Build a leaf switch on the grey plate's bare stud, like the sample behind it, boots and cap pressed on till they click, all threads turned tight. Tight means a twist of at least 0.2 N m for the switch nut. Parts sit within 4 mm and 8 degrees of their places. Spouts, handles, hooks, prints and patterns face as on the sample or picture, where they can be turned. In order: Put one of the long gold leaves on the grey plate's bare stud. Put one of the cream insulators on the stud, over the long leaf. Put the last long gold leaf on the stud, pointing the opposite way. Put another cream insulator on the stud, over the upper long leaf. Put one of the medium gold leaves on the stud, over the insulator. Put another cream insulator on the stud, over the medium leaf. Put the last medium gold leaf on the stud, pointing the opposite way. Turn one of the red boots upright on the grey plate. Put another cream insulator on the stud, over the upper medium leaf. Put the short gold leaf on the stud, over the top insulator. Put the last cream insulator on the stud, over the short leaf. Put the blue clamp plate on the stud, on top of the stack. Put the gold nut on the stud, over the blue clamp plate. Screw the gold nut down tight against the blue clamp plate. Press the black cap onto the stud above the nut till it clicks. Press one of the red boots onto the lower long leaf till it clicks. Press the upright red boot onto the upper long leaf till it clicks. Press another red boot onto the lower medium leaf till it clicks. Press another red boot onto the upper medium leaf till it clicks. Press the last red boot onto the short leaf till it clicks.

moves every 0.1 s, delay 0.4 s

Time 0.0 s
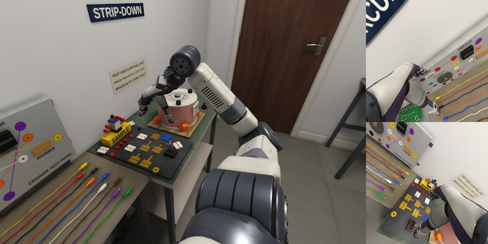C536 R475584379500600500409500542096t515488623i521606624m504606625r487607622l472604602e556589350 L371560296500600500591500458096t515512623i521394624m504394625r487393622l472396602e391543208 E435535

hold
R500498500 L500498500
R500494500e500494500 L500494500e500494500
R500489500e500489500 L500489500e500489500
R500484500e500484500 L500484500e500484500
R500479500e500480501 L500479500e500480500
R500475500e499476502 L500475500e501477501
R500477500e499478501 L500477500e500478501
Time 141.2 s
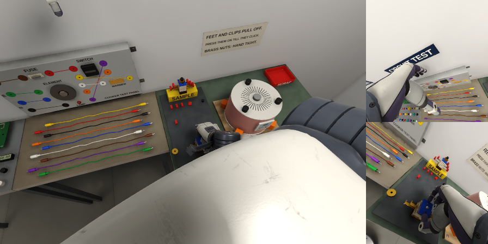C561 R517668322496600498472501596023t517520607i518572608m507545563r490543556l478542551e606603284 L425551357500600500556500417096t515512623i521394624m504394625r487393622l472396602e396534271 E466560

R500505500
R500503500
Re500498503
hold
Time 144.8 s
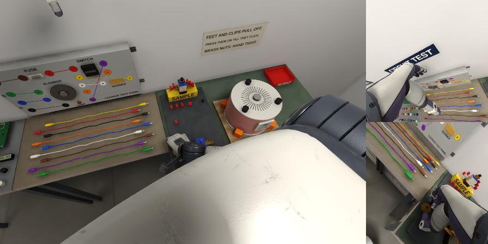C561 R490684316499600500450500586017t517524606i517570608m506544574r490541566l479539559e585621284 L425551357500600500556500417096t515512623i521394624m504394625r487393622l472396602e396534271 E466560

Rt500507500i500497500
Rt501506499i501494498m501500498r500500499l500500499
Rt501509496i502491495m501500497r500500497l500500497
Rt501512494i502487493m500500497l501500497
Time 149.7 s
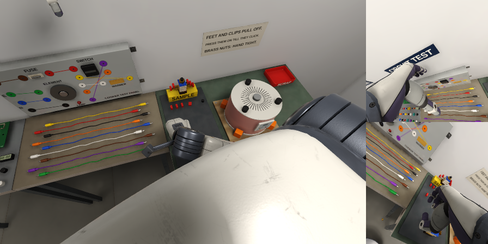C561 R490651316500600500473500596017t517525607i517569608m506543574r490541566l479539559e577626283 L425551357500600500556500417096t515512623i521394624m504394625r487393622l472396602e396534271 E466560

B513540500
B515547500
B518552500
B520557500
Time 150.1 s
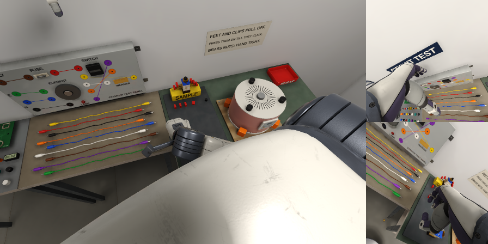C561 R489651316499600500472500596017t517525607i517569608m506543574r490541566l479539559e576626282 L425551357500600500556500417096t515512623i521394624m504394625r487393622l472396602e395534271 E466560

B520560500
B521562500
B522564499
B522564499
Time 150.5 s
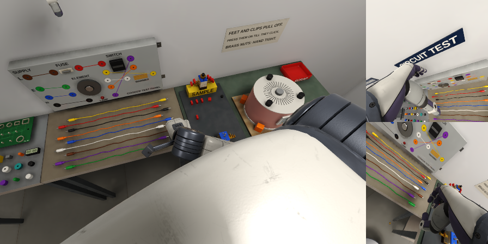C561 R490651316499600500472500596017t517525607i517569608m506543574r490541566l479539559e580626283 L425551357500600500556500417096t515512623i521394624m504394625r487393622l472396602e399534272 E466560

B521562500
B520559500
B519555500
B516549500
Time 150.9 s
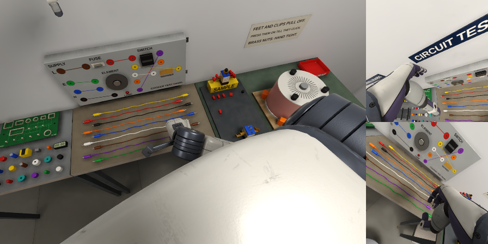C561 R490651316500600500472500596017t517525607i517569608m506543574r490541566l479539559e577626283 L425551357500600500556500417096t515512623i521394624m504394625r487393622l472396602e396534271 E466560

B514543500
B513537500
B510529500
B507520500
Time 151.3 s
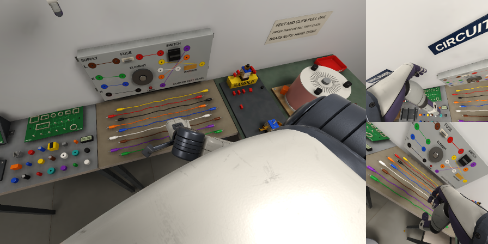C561 R490651316500600500473500596017t517525607i517569608m506543574r490541566l479539559e578626283 L425551357500600500556500417096t515512623i521394624m504394625r487393622l472396602e397534271 E466560

B504510500
hold
hold
hold
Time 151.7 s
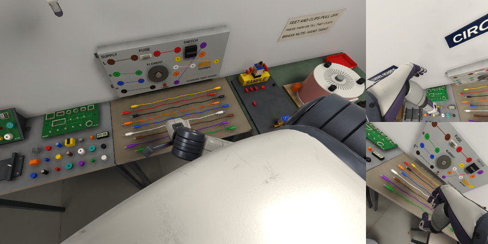C561 R490651317500600500473500596017t517525607i517569608m506543574r490541566l479539559e578626283 L425551357500600500556500417096t515512623i521394624m504394625r487393622l472396602e397534271 E466560

hold
hold
hold
hold
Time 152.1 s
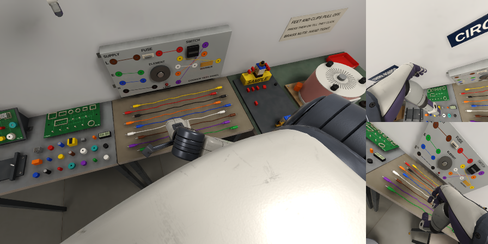C561 R489651316499600500472500596017t517525607i517569608m506543574r490541566l479539559e576626283 L425551357500600500556500417096t515512623i521394624m504394625r487393622l472396602e395534271 E466560

hold
R506501500t500499500i500501500 L499503495
R512501500500499499500 L495508490
R520502500501498497500 L490513482
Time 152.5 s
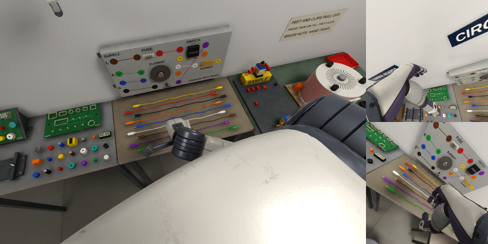C561 R490651316500600500472500596017t517525607i517569608m506543574r490541566l479539559e577626283 L425551357500600500556500417096t515512623i521394624m504394625r487393622l472396602e396534271 E466560

R528503501502496495500 L487517475
R537504500503492491500 L484523467
R544505500505489487500 L482528461
R547506500507487485500e542460515 L478532455
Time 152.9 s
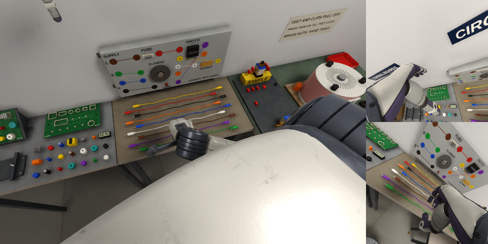C561 R495652316502600501471500596018t517524607i517570608m506543574r490541566l479539559e582623282 L423554352500600500556500417096t515512623i521394624m504394625r487393622l472396602e392537268 E466560

R549507500508485484500 L475535451
R549509500508485484500 L475537449e469522447
R548512500509486485500 L476537449
R547517500510486486500 L475536449
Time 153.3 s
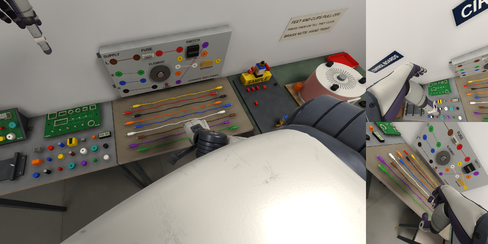C561 R516654317520597511454499589018t517524607i517570608m506543574r490541566l479539559e599609287 L413568333500600501556501417096t515512623i521394624m504394625r487393622l472396602e379547255 E466560

R546523501511486486500 L475536448
R542529503512486487500 L476537449
R539534503512486487500 L477538449
R535539504513486488500 L478539449
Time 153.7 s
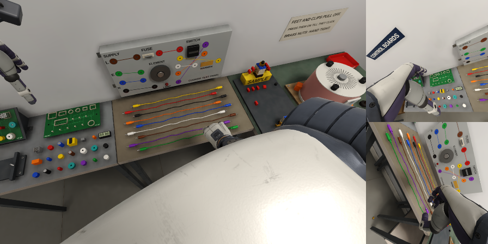C561 R535658318535589528438500579018t517524607i517570608m506543574r490541566l479539559e613589293 L404581314500600501556501417096t515512623i521394624m504394625r487393622l472396602e367556231 E466560

R529543505513486489500 L480539449e505498428
R524546506511489492500 L482540450e510492430
R519548507507493495500 L484541450e515487434
R514549508503497498500 L485542450
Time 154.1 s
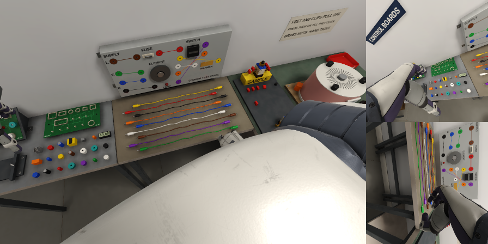C561 R552672320542575552423500564018t517524607i517570608m506543574r490541566l479539559e616584292 L394598292500600500556500417096t515512623i521394624m504394625r487393622l472396602e364562201 E466560

R510549509501499499500e484528491 L486543450
R508547509e481528494 L489544451
R508545509 L490545452
R507537507 L492542456
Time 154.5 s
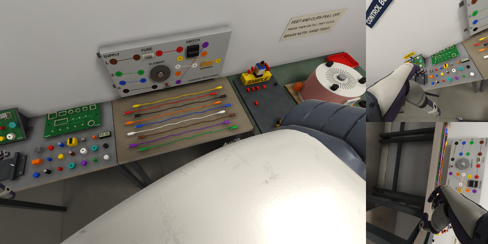C561 R561693324541564565416500554018t517524607i517570608m506543574r490541566l479539559e612594285 L387616270500600500556500417096t515512623i521394624m504394625r487393622l472396602e370557172 E466560

R505529505 L494539459
R503520504 L496534465
R502513502 L498527473
R501507501 L499520481
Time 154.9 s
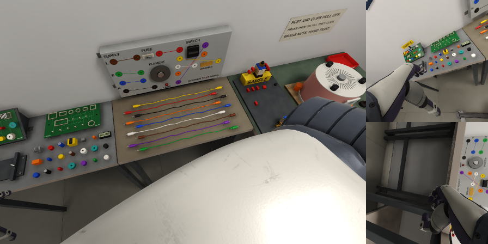C561 R564712327541564565416500554018t517524607i517570608m506543574r490541566l479539559e604606282 L382635250500600500556500417096t515512623i521394624m504394625r487393622l472396602e378548157 E466560

R501502500 L499514487
L500507493
hold
hold
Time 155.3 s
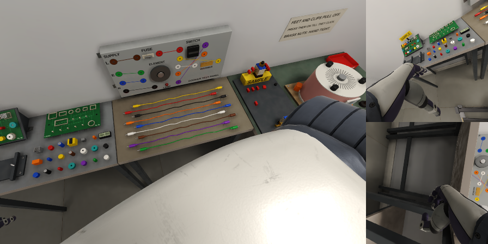C561 R565718328541564565416500554018t517524607i517570608m506543574r490541566l479539559e600610281 L381647237500600500556500417096t515512623i521394624m504394625r487393622l472396602e380546155 E466560

hold
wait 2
R500502500 L500502500
R500505500e501505501 L500505500e501506499
R500508500e501508501 L500508500e501509499
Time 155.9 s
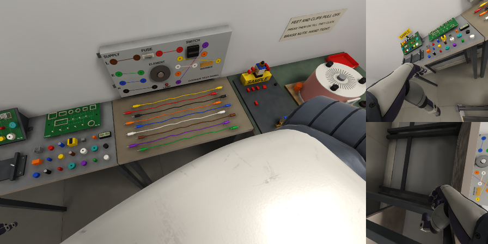C561 R565718328541564565416500554018t517524607i517570608m506543574r490541566l479539559e600610281 L381649235500600500556500417096t515512623i521394624m504394625r487393622l472396602e380546154 E466560

R500510500e501511501 L500511500e501511499
R500514500e500514500 L500514500e500514500
R500518500e500518500 L500518500e500518500
R500520501e500520500 L500520500e500520500
R500523500e499522499 L500523500e499522501
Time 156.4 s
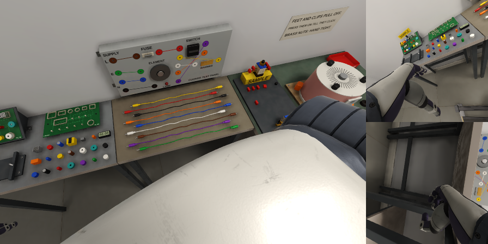C561 R565718328541564565416500554018t517524607i517570608m506543574r490541566l479539559e600611282 L381649236500600500556500417096t515512623i521394624m504394625r487393622l472396602e380546154 E466560

R500526500e497524499 L500526500e498524502
R500525500e498524500 L500525500e499523501
R499523500e499523500 L500523500e500523500
R500521500e500522500 L500521500e500522500
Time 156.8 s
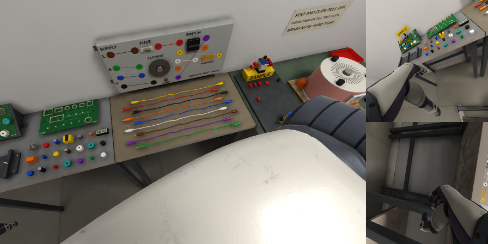C561 R565718328541564565416500554018t517524607i517570608m506543574r490541566l479539559e599610281 L381649236500600500556500417096t515512623i521394624m504394625r487393622l472396602e380546155 E466560

R500520500e500520500 L500520500e500520500
R501520500e500520500 L500520500e500520500
R500520500e501520500 L500519500e500520500
R500520500e501521500 L500520500e500521499
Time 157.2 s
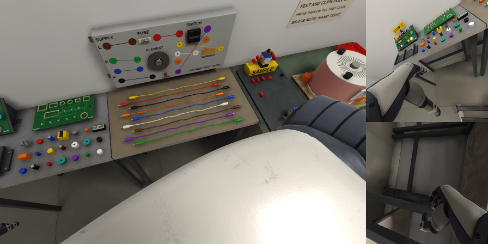C561 R565720328541564565416500554018t517524607i517570608m506543574r490541566l479539559e599612281 L381651235500600500556500417096t515512623i521394624m504394625r487393622l472396602e380548155 E466560

R500521500e500521500 L500521500e500521500
R500521500e500521500 L500521500e500521500
R500521500e500521500 L500522500e500521500
R500520500e500520500 L500521500e500521500
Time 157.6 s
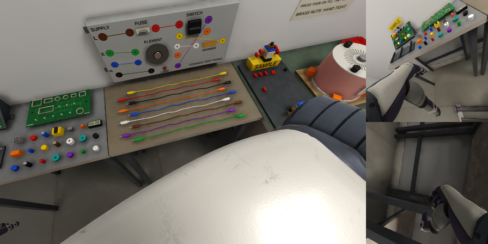C561 R565719328541564565416500554018t517524607i517570608m506543574r490541566l479539559e599611281 L381650235500600500556500417096t515512623i521394624m504394625r487393622l472396602e380547155 E466560

R500520500e500520500 L500519500e500520500
R500520500e500520500 L500519500e500520500
R500520500e500520500 L500520500e500520500
R500519500e500519500 L500520500e500520500
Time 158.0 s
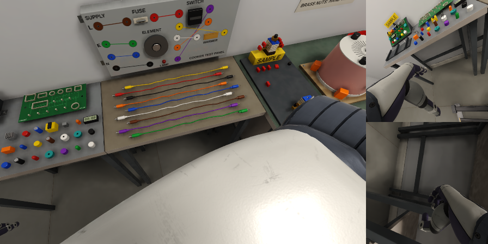C561 R565719328541564565416500554018t517524607i517570608m506543574r490541566l479539559e599612281 L381651236500600500556500417096t515512623i521394624m504394625r487393622l472396602e380548155 E466560

R500520500e500519500 L500520500e500520500
R500520500e500520500 L500520500e500520500
R500520500e501520500 L500519500e500519500
R500521500e500521500 L500521500e500521500
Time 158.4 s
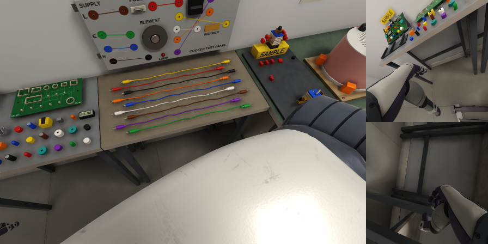C561 R565719328541564565416500554018t517524607i517570608m506543574r490541566l479539559e599612281 L381651236500600500556500417096t515512623i521394624m504394625r487393622l472396602e380548155 E466560

R500521500e500521500 L500521500e500521500
R500520500e500520500 L500520500e500521500
R500519500e501520500 L500520500e500520500
R500520500e500520500 L500521500e500521500
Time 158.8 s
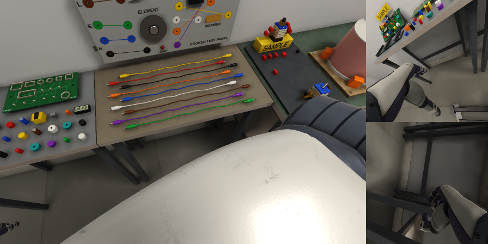C561 R565719328541564565416500554018t517524607i517570608m506543574r490541566l479539559e599612281 L381650236500600500556500417096t515512623i521394624m504394625r487393622l472396602e380548155 E466560

R500521500e500520501 L500520500e500520500
R500521500e500521500 L500520500e500520500
R500521501e500521500 L501521499e500521500
R500521500e500521500 L500521500e500521500
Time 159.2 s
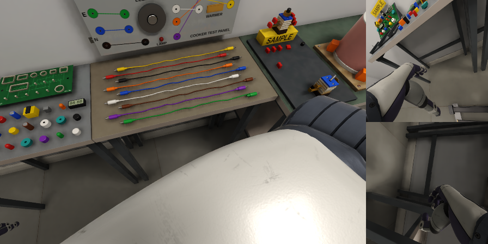C561 R565719328541564565416500554018t517524607i517570608m506543574r490541566l479539559e599612281 L381650236500600500556500417096t515512623i521394624m504394625r487393622l472396602e380548155 E466560

R500520500e500520500 L500520501e500521500
R500520500e501520500 L500520500e500520500
R500522500e500521500 L500522500e500521500
R500521500e500521500 L500522500e500521500
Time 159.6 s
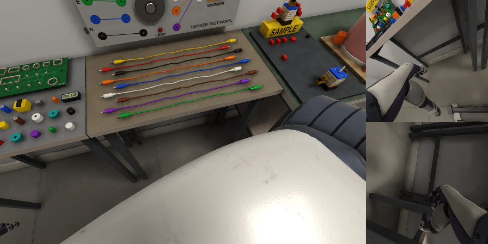C561 R565719328541564565416500554018t517524607i517570608m506543574r490541566l479539559e599612281 L381650235500600500556500417096t515512623i521394624m504394625r487393622l472396602e380548155 E466560

R500520500e501520500 L500520500e500521499
R500521500e501521500 L500520500e500521499
R500522500e500522500 L500521500e500522500
R500521500e500521500 L500521500e500521500
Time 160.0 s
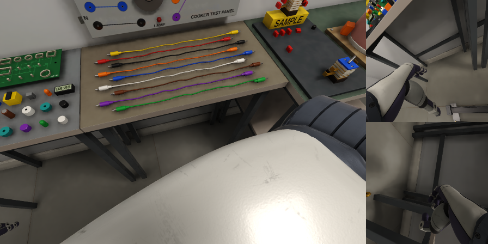C561 R565720328541564565416500554018t517524607i517570608m506543574r490541566l479539559e599612281 L381651235500600500556500417096t515512623i521394624m504394625r487393622l472396602e380548155 E466560

R500518500e502519501 L500519500e501519499
R500515500e504517501 L500516500e502518497
R500512500e503514501 L500512500e502514498
R500509500e501509501 L500508500e501509499
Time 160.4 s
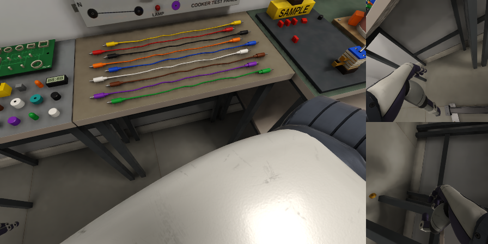C561 R565719328541564565416500554018t517524607i517570608m506543574r490541566l479539559e599612281 L381650236500600500556500417096t515512623i521394624m504394625r487393622l472396602e380548155 E466560

R500506500e500506500 L500506500
hold
hold
hold
